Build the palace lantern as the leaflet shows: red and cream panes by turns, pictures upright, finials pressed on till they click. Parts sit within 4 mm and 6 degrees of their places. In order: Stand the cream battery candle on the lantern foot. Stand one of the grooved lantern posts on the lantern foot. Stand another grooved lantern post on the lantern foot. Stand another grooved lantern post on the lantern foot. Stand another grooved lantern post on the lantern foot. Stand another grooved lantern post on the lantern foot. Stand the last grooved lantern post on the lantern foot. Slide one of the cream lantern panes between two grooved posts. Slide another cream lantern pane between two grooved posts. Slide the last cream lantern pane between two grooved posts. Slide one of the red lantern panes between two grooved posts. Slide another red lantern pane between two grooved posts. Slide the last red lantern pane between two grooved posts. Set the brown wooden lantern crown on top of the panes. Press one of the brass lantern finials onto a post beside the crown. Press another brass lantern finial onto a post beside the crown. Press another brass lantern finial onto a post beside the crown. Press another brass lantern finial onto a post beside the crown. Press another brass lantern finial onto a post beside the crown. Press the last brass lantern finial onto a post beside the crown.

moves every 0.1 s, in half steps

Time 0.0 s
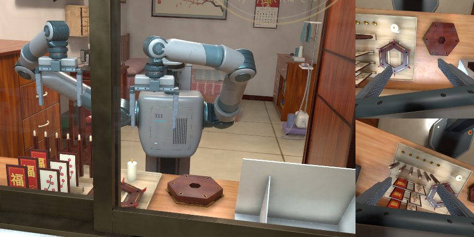C517 R394591578500600500600500505128e346564635 L483599547500600500600500505128e559547581

R503498503 L503498503
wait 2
Re496496499 L502500501e499496494
R500500503e493494499 Le502490491
Re488490498 Le503484490
Re488488498 Le505480488
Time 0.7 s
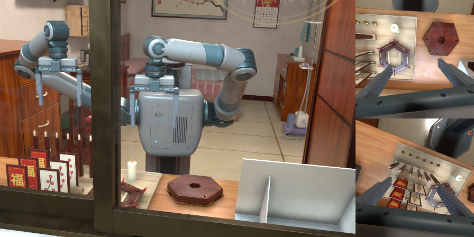C517 R394591578500600500600500505128e345563635 L482599547500600500600500505128e559546580

Re487486497 Le506478487
Re487484497 L502500504e507474485
Re484482497 Le508472484
Re484478497 Le508468484
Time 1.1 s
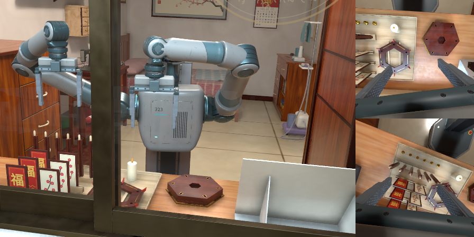C517 R394591578500600500600500505128e343561635 L482599547500600500600500505128e561542579

R503498503e484476497 Le507466482
Re484476497 Le507464482
Re484476497 Le507464482
Re484476497 Le505464481
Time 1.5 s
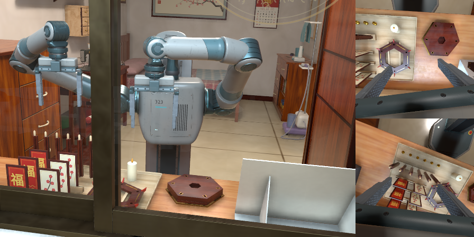C517 R394591578500600500600500505128e341557635 L482599547500600500600500505128e562536576

Re486476499 Le505464481
Re486474499 Le504466483
Re486476499 Le502466481
Re488476498 Le501468483
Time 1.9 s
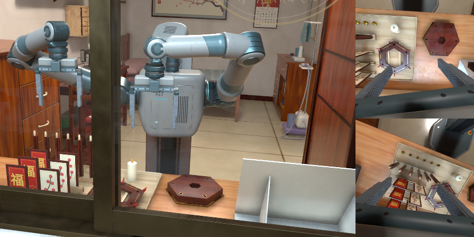C517 R394591578500600500600500505128e339553635 L482599547500600500600500505128e563530574

Re488476498 Le501470483
Re490478500 Le500472484
R503496503e491480498 Le500476487
Re493484499 L502496501e499478489
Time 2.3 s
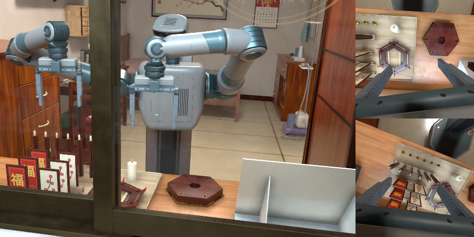C517 R394591578500600500600500505128e337549635 L482599547500600500600500505128e564525572

Re494486498 Le498484490
L503496503
Re498490499 Le498492493
hold
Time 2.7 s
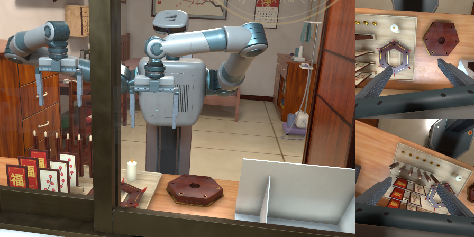C517 R394591578500600500600500505128e336548635 L482599547500600500600500505128e564523571

hold
hold
hold
hold
B494500500
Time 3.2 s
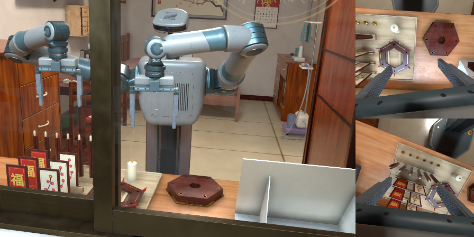C517 R394591578500600500600500505128e336547635 L482599547500600500600500505128e564522571

B481499500
B464497500
B452496500
R499492514 B448496500
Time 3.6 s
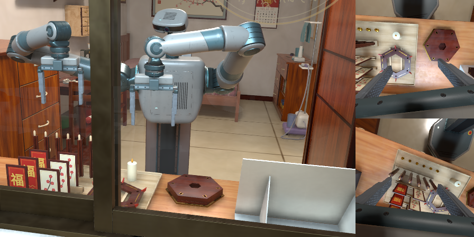C517 R393591590500600501600500505128e334548648 L481599559500600501600500505128e563522583

B452497500
B464498500
B481499500
hold
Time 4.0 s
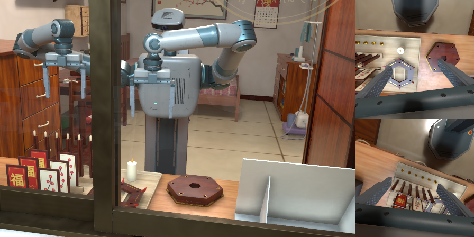C517 R390591607500600500600500505128e333547663 L479598576500600500600500505128e561523598

hold
hold
hold
hold
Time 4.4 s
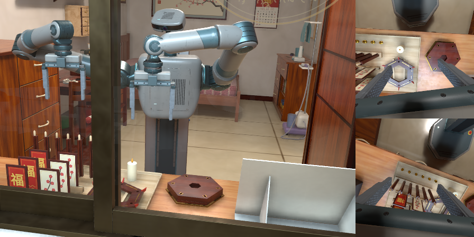C517 R391591605500600501600500505128e333547663 L479599574500600501600500505128e561522598

hold
hold
hold
hold
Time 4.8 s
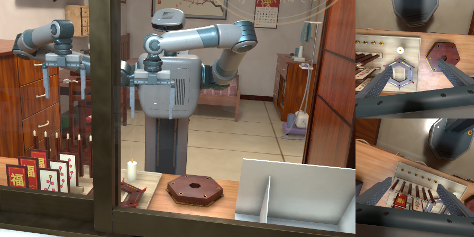C517 R390591606500600500600500505128e333547663 L479599574500600500600500505128e561522598

hold
hold
R511504499500500500460 L516496506
R525512495500502500460e507494479 L535496508
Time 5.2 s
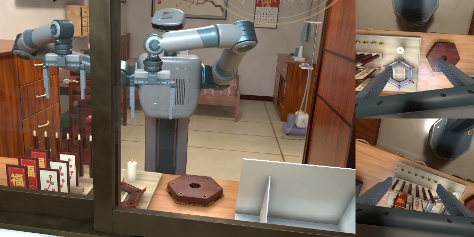C517 R391591606500600500600500505110e333547663 L479599575500600500600500505128e561522598

R550530484500512500460e513490459 L571494512
R574544476500526500476e521488434 L607490518
R601560466500550500500e533474413 L643486525
R620572459500572500500 L665484530
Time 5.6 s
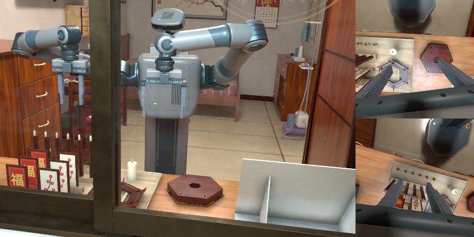C517 R399597602500600501600500494064e336544655 L492598576500600500600500505128e574521601

R632580456500588500500 L679484534e662506556
R636586454498596499500e576454373 L685484534e665512567
R636586454498600499500 L687482535e662518577
R636588454497600497500 L687482535e659526584
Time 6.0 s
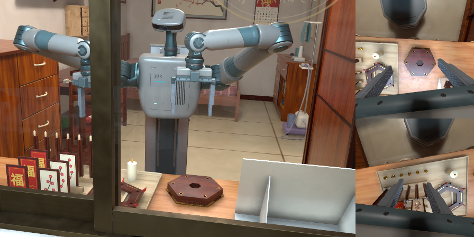C517 R419610595499600501586502449064e346536637 L520595581499600500600501505128e600522611

R638586453497600497500 L687484535e652534592
R639586454497600497500 L689484535e646540600
R640586453498600499500 L689484535e639548605
R638586453498600499500 L689484535e630554610
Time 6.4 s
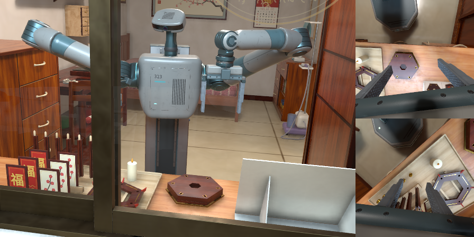C517 R440623588499600501549501413064e365529617 L548593586499600500600501505128e623528626

R627580457498588499500 L687482535e619558614
R610572461497572497500 L684484535e606562614
R581556471497546497500 L672484533e590562605
R552542481497526497500 L656484531e573558594
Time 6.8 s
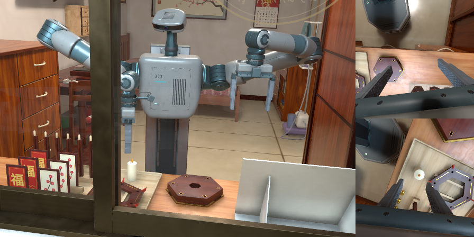C517 R458635582499600501510501401064e385529601 L576591591499600500600501505128e641537644

R527526489 L621488523
L587490517
L549494510
L523494506
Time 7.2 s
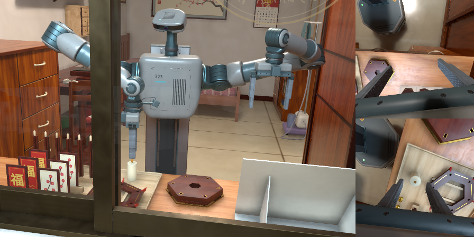C517 R461638580500600500505500400064e389530599 L592590593499600500600501505128e648544654

hold
hold
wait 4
R497498503 L496498502
R496496505 L495496503
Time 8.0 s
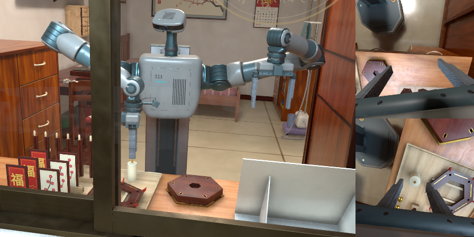C517 R461638580500600500505500400064e389530599 L593589594500600500600500505128e649544654

hold
hold
hold
hold
R497508500
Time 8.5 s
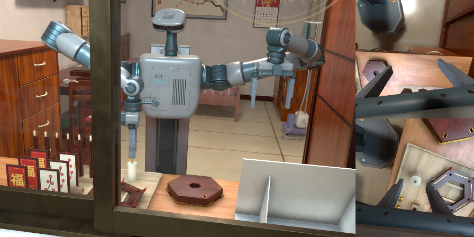C517 R461638580500600500505500400064e388530599 L593589594500600500600500505128e648544654

R497520500e500524487
R497544500e492554475
R497562500e491572470
R496576499e496574468
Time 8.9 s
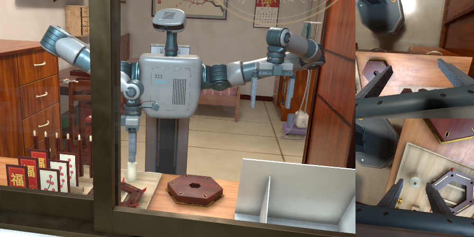C517 R461643580500600500505500400064e388536596 L593589594500600500600500505128e649543654

R494580501
R496568502
R497552503e500550482
R499532502e496536489
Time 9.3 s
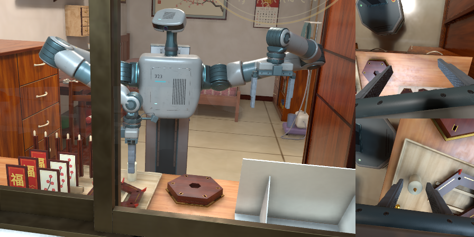C517 R461654580500600500505500400064e388544592 L593589594500600500600500505128e649543654

hold
hold
hold
hold
R499498502500500500460
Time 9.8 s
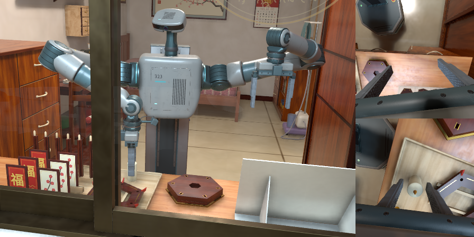C517 R461656580500600500505500400064e387547592 L593589594500600500600500505128e649544654

R499498502500500500460
R499498502500500500460
R499498502500500500463
R497496503
R497486503
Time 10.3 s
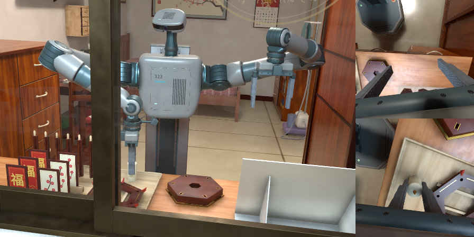C517 R461656580500600500505500400036e387547592 L593589594500600500600500505128e649544654

R500470503
R510448498
R526430493
R561434480
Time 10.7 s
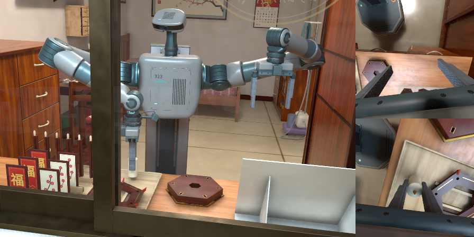C517 R462650579500600500505500400036e387544593 L593589594500600500600500505128e649544654

R595450470e590474470
R628468458e625488455
R651480449e645500451
R664484446e655510454
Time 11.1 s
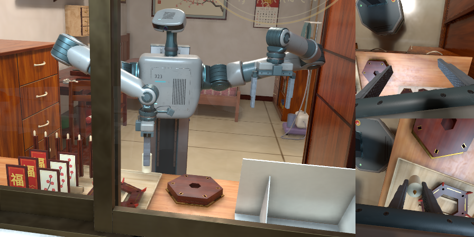C517 R478644574499600501505501400036e403540588 L593589594500600500600500505128e648544654

R668486447e660516461
R668486447e660520469
R665488447
R650490453
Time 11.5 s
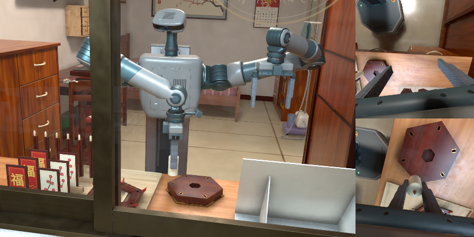C517 R504642565499600501505501400036e427543582 L593589594500600500600500505128e648543654

R627496460
R588508472
R554522482
R525526492
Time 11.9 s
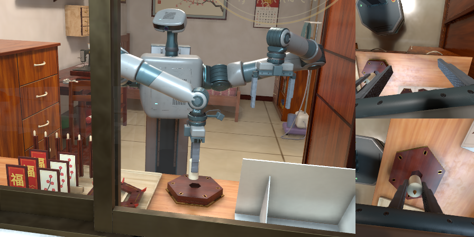C517 R521643560499600501505501400036e443548581 L593589594500600500600500505128e648543654

R510522498
R502516501
R499512502
hold
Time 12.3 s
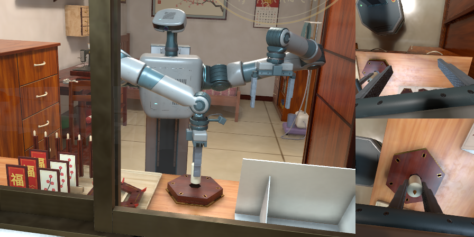C517 R522646559500600500505500400036e445550581 L593589594500600500600500505128e648543654

hold
hold
hold
R496506502
R496516502
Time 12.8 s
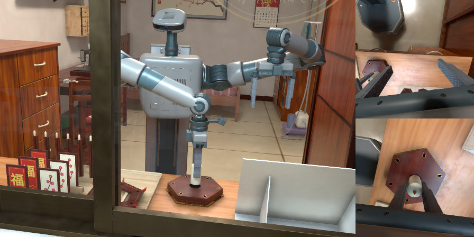C517 R522647559500600500505500400036e445550581 L593589594500600500600500505128e648543654

R496526502
R497530500
R499530502
R499528502
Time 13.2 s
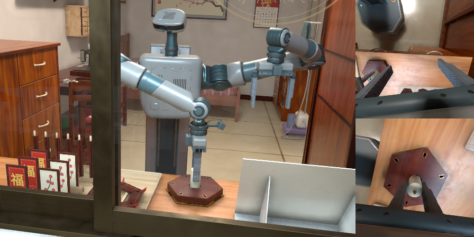C517 R522652559500600500505500400036e445553580 L593589594500600500600500505128e648543654

hold
hold
hold
hold
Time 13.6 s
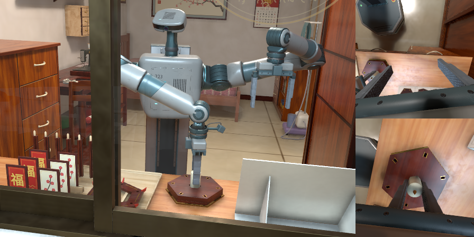C517 R522654559500600500505500400036e445555580 L593589594500600500600500505128e648543654

R497500500500500500510
R497496500
R497486500
R499466502
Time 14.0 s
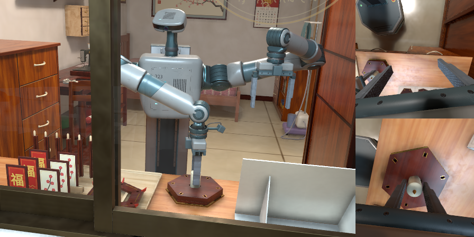C517 R522653559500600500505500400046e445555580 L593589594500600500600500505128e648543654

R497432503e497458510
R493402505
R472390505
R444394511500506500500
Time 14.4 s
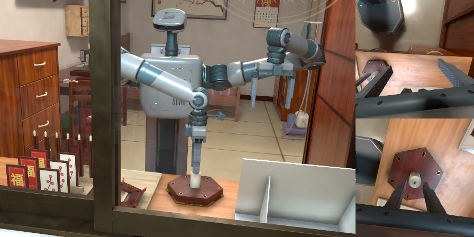C517 R520640559500600500505500400046e443547581 L593589594500600500600500505128e648543654

R402414515500530500500
R364432520500560500500
R337444524500582500500e357432535
R324450528502596501500e350432547
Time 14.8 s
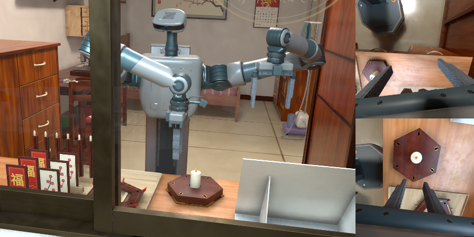C517 R501630562500600499476499403046e426536585 L593589594500600500600500505128e648543654

R318452529503600500500e348434558
R318452529503604500500
R318452529502604501500
R318452529502604501500
